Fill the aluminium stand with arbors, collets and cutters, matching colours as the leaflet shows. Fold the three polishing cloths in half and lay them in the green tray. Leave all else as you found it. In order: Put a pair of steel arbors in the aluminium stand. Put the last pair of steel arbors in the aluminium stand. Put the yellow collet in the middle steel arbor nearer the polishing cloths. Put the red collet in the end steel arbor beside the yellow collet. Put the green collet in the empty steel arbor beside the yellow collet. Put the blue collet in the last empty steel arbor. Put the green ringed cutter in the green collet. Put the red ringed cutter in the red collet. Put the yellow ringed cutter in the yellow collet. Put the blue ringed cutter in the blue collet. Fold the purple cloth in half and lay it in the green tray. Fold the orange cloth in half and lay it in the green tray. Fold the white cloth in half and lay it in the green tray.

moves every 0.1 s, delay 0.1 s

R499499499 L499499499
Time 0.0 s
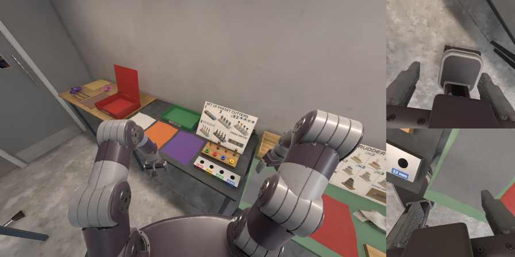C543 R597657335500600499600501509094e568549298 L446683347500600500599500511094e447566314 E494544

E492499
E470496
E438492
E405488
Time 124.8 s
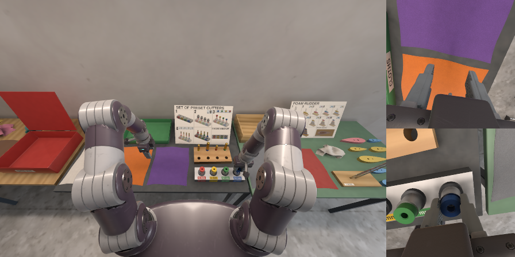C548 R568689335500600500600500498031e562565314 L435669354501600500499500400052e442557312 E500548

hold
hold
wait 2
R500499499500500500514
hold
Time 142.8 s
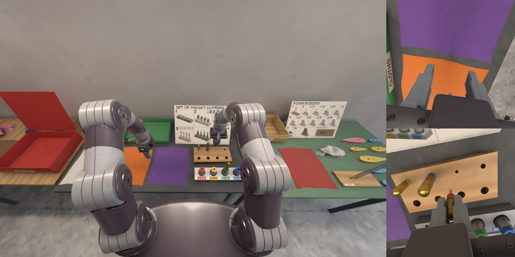C548 R536673372500600500600500498013e541568323 L435669353501600500499500400052e442557312 E500548

R479492477
R478492477
R478492476
R478492476
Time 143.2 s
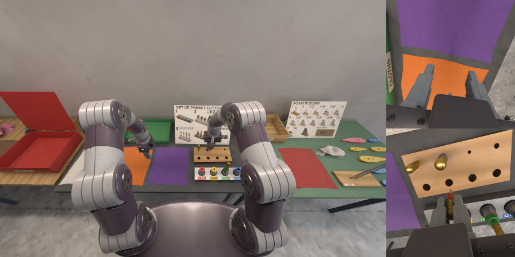C548 R527670363500600500600500498013e536562317 L435669353501600500499500400052e442557312 E500548

R479492477
R480493476
R482494475
R486496473
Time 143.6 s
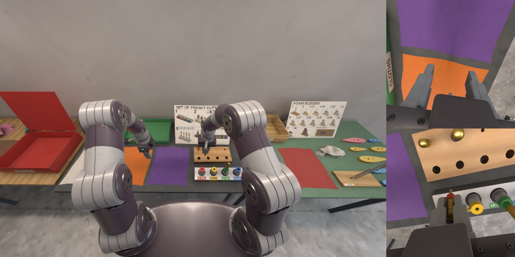C548 R518667353500600500600500498013e531557310 L436669353501600500499500400052e442557312 E500548

R491498471
R496500470
R499501470
R500501475
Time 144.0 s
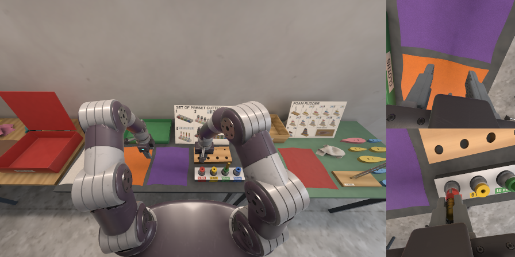C548 R514667341500600500600500498013e529553303 L436669354501600500499500400052e442557312 E500548

R500501483
R500500491
hold
R501499499
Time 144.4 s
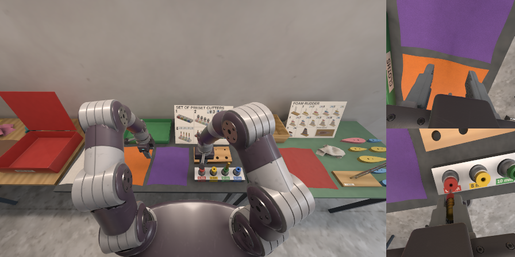C548 R514667335500600500600500498013e529551300 L436669354501600500499500400052e442557312 E500548

hold
hold
R501501499
R501503500
R501505500
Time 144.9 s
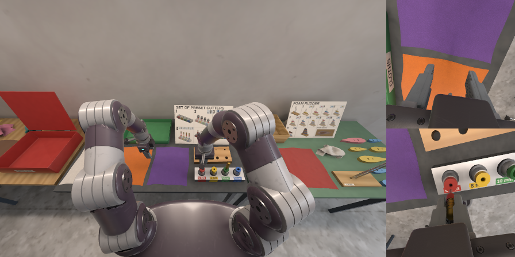C548 R514667335500600500600500498013e529552300 L435669354501600500499500400052e442557312 E500548

R501505499
R501505499
R500504499
R500504499
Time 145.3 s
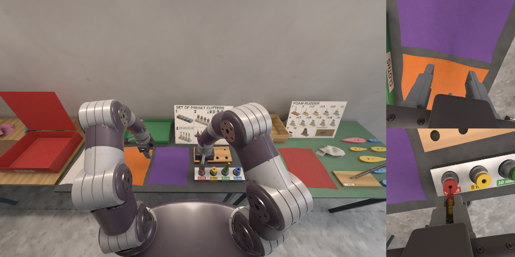C548 R514670336500600500600500498013e528553301 L436669354501600500499500400052e442557312 E500548

R501504499
R501505499
R500505499
R500505499
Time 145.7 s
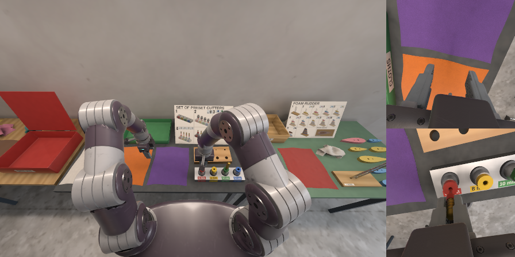C548 R514672336500600500600500498013e528554303 L436669354501600500499500400052e442557312 E500548

R501504499
R501504499
R501505499
R500505499
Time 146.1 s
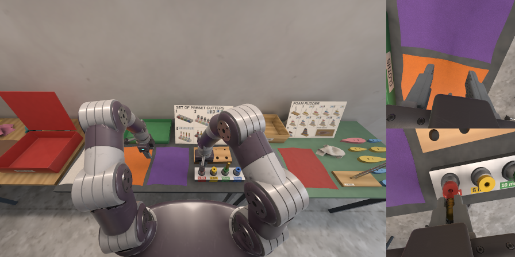C548 R514674336500600500600500498013e527556304 L436669354501600500499500400052e442557312 E500548

R500504499
R501504499
R501505499
R501505499
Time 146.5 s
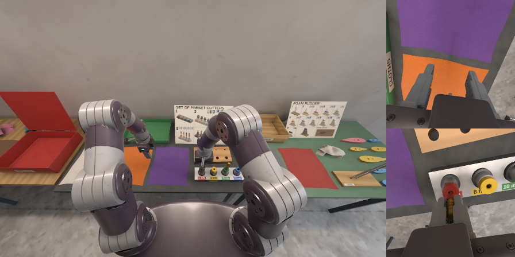C548 R514677335500600500600500498013e527557305 L436669354501600500499500400052e442557312 E500548

R500504499
R500504499
R501505499
R501505499
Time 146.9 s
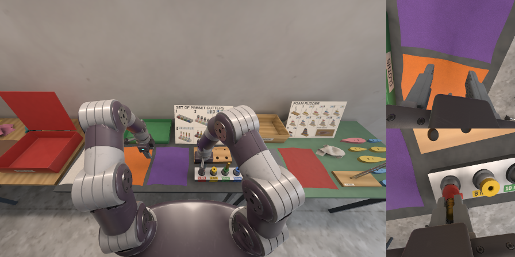C548 R514679336500600500600500498013e526559307 L436669354501600500499500400052e442557312 E500548

R501505499
R500504499
R501499499
hold
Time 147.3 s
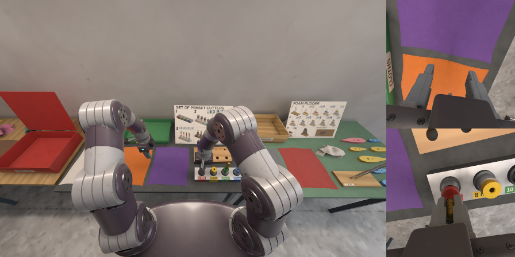C548 R514681336500600500600500498013e526560308 L436669354501600500499500400052e442557312 E500548

hold
hold
hold
hold
R500499499500500500523
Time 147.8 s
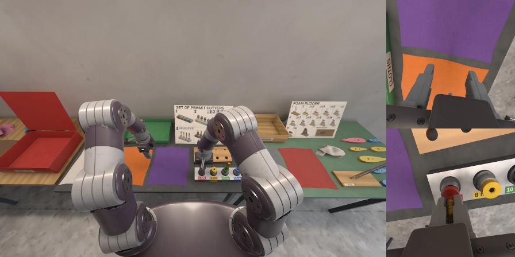C548 R514680336500600500600500498013e526560308 L436669354501600500499500400052e442557312 E500548

hold
hold
hold
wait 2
R501493501501500500500
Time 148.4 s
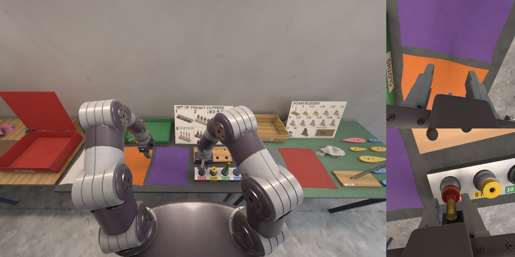C548 R514680335500600500600500498036e526560308 L436669354501600500499500400052e442557312 E500548

R501487504
R501488514
R501494524
R500497530
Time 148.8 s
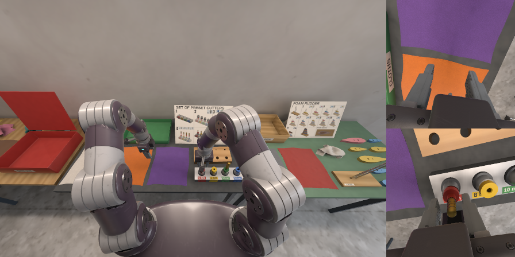C548 R514677339500600501600500498036e527558307 L436669354501600500499500400052e442557312 E500548

R499498531
R497498531
R496498530
R495499529
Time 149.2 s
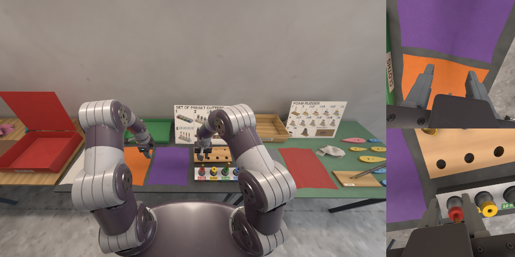C548 R513676352500600500600500498036e527562313 L436669353501600500499500400052e442557312 E500548

R494500530
R495502530
R496505529
R498509528
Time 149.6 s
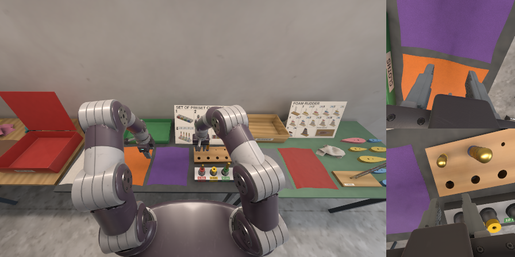C548 R511676365500600500600500498036e526568319 L436669353501600500499500400052e442557312 E500548

R500511526
R501510520
R500507512
R500503505
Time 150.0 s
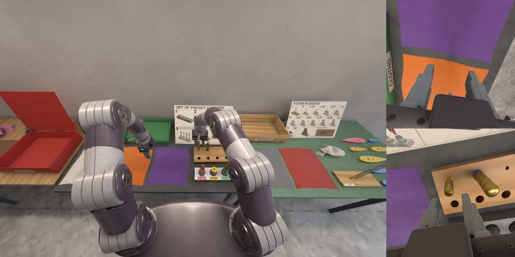C548 R511681376500600500600500498036e526577326 L436669353501600500499500400052e442557311 E500548

hold
R501500499
hold
hold
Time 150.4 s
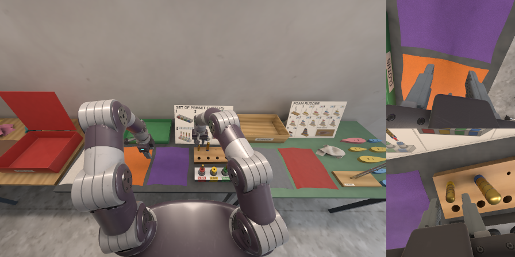C548 R511682378500600500600500498036e526579327 L436669353501600500499500400052e442557312 E500548

R500501500
R500503500
R500505499
R501505499
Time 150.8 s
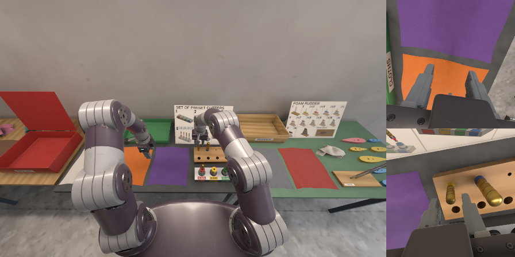C548 R510683378500600500600500498036e526580327 L436669353501600500499500400052e442557312 E500548

R501505499
R501505499500499500500
R500505499
R500505499
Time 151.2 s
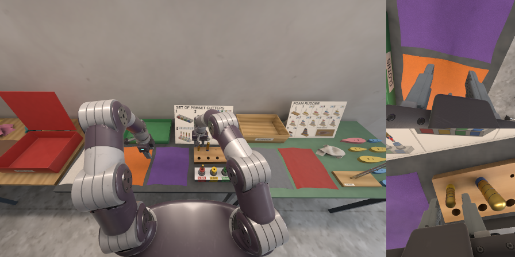C548 R511686378500600500600500499036e525582328 L436669353501600500499500400052e442557312 E500548

R501504499
R501504499
R501505499
R501505499
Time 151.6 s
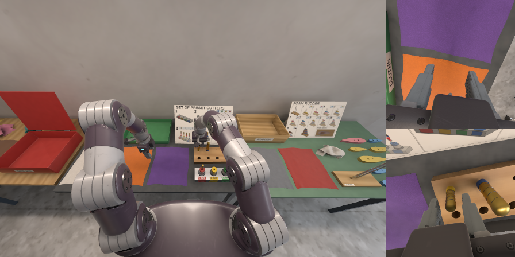C548 R510688378500600500600500499036e525583328 L436669353501600500499500400052e442557312 E500548

R500505499
R500505500
R500505499
R501504499
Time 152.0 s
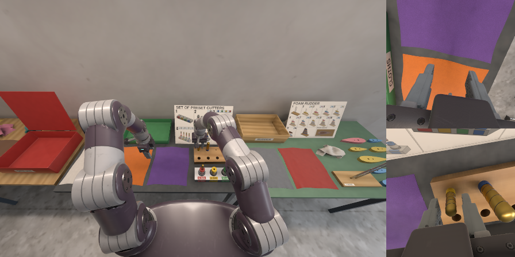C548 R510691378500600500600500499036e525585329 L436669353501600500499500400052e442557312 E500548

R501505499
R501505499
R501505499
R500503499
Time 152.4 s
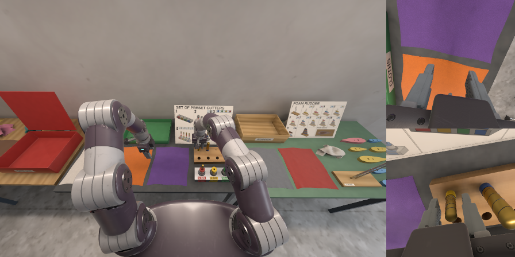C548 R510693378500600500600500499036e525587330 L436669353501600500499500400052e442557312 E500548

R500501499
hold
hold
R501499499500500500464
hold
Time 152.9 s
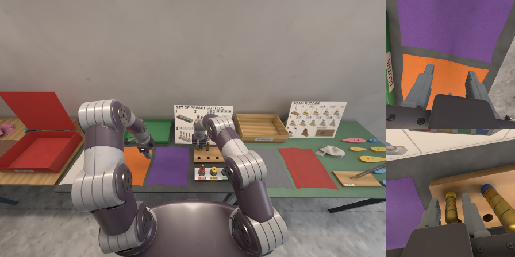C548 R510694378500600500600500499036e525588330 L436669353501600500499500400052e442557312 E500548

hold
hold
hold
hold
R501491499
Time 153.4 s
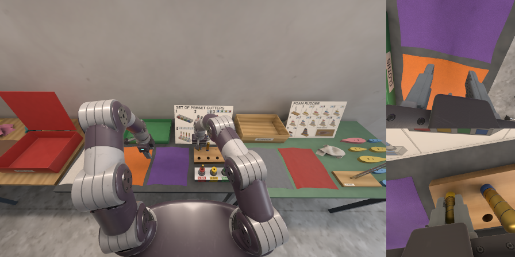C548 R510694378500600500600500499015e525588330 L436669353501600500499500400052e442557312 E500548

R501481499
R501472499
R501469498
R502468497
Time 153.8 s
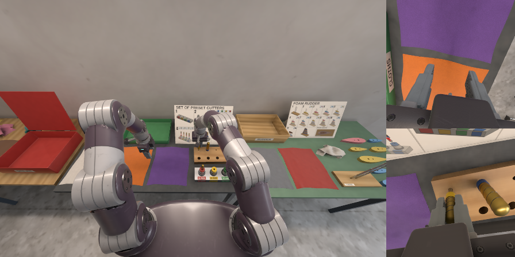C548 R511686378500600501600500499015e525583328 L436669353501600500499500400052e442557312 E500548

R504470494
R508475489
R513480484
R517485479
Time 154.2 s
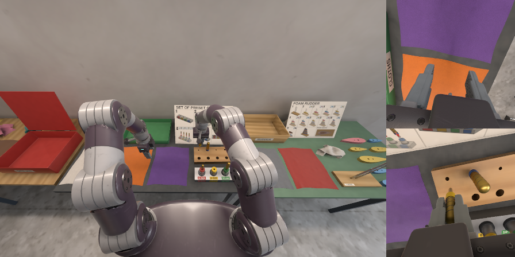C548 R513674375500600501600500499015e527573324 L436669353501600500499500400052e443557312 E500548

R519489476
R521490474499501500500
R521491473
R521491473
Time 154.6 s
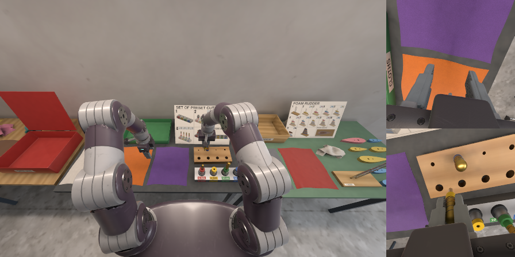C548 R521670365500600500600500498015e532564317 L435669353501600500499500400052e442557312 E500548

R521491473
R520491473
R518492473
R514495471
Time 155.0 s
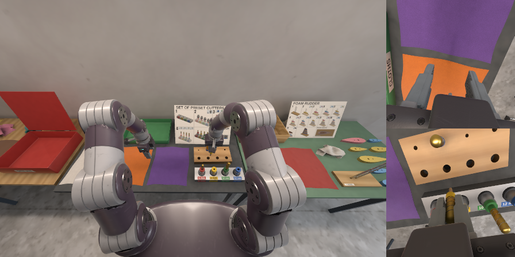C548 R529666354499600500600501498015e536556310 L435669353501600500499500400052e442557312 E500548

R510497469
R506499467
R502501468
R500502474
